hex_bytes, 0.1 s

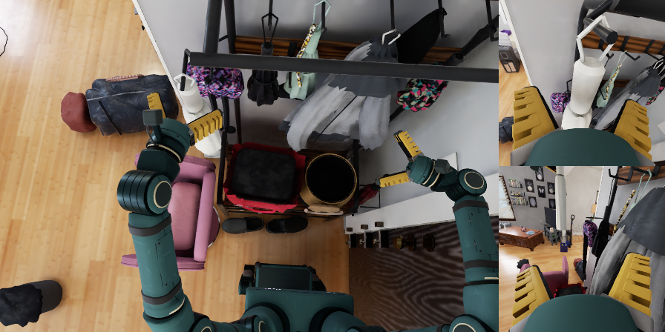R 346 817 222, -91 7 40, 37 -25 89, 87. L -116 607 269, 28 28 92, 96 0 -29, 87. Camera 1778, 0 97 24, 100 0 0

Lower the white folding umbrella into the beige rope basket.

80080080080080080000A80A7FB8548018147EB763
